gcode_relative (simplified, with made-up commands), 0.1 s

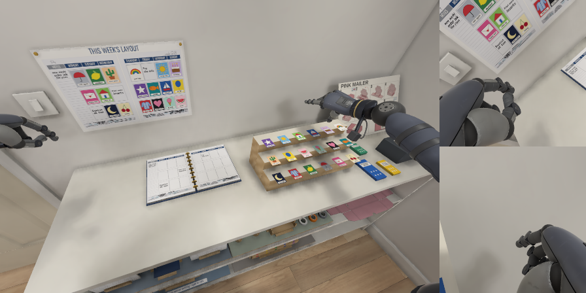R 678 -503 246, 71 -10 -70, 57 68 47, 72, tips 15 -12 123, 15 105 124, 6 43 75, -10 40 66, -21 39 60. L 482 375 321, 0 0 -100, -100 0 0, 0, tips 33 -78 95, 29 -110 121, 6 -41 64, -10 -37 59, -22 -38 54. Base. Head -9 42. Camera 133 -13 606, 73 -11 -67, -15 -99 0

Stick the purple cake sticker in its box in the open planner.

T1 G91 G1 X-2.4 Y-10.3 Z1.5 A4.6 B0.4 C-2.9 S71.7
